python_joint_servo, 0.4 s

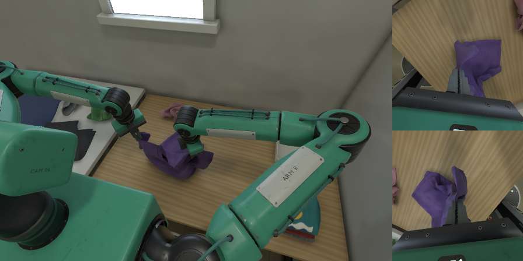R joints 103 40 -104 131 85 -79 145, 442 -126 218, 14 1 -99, -80 -58 -12, 3. L joints 102 40 -104 126 90 -77 136, 454 119 218, 7 -4 -100, 76 -64 8, 2. Torso joints 626. Base. Camera 35 -288 871, 60 22 -77, 28 -96 -5
right.servo_j([1.799, 0.694, -1.819, 2.279, 1.489, -1.375, 2.533])
right.gripper.move(0.003)
left.servo_j([1.786, 0.690, -1.807, 2.203, 1.576, -1.344, 2.376])
left.gripper.move(0.002)
torso.move(0.626)
base.move(0.000, 0.000, 0.000)

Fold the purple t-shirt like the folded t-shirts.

right.servo_j([1.853, 0.712, -1.767, 2.199, 1.541, -1.414, 2.494])
right.gripper.move(0.000)
left.servo_j([1.849, 0.682, -1.763, 2.155, 1.586, -1.395, 2.434])
left.gripper.move(0.000)
